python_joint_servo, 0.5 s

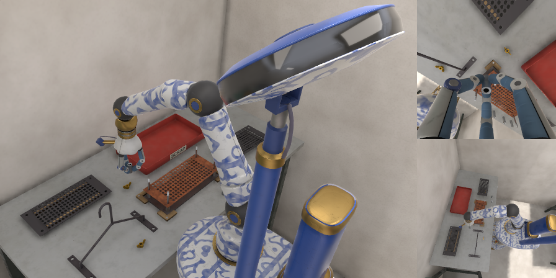R joints -2 23 5 101 -3 56 84, 512 49 179, 0 0 -100, 25 -97 0, 11, tips 0 -13 146, 12 6 146, -12 7 146. Torso joints 526. Base. Camera -325 688 1130, 49 -62 -61, -75 -66 7
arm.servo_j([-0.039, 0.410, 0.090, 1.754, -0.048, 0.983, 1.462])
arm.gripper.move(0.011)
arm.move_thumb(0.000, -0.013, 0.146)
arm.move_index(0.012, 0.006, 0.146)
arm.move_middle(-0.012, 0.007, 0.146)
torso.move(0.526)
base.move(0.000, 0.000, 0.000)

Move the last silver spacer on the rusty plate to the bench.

arm.servo_j([-0.125, 0.633, 0.077, 1.763, -0.069, 0.750, 1.550])
arm.gripper.move(0.000)
arm.move_thumb(0.000, -0.007, 0.143)
arm.move_index(0.003, 0.001, 0.141)
arm.move_middle(-0.003, 0.002, 0.141)
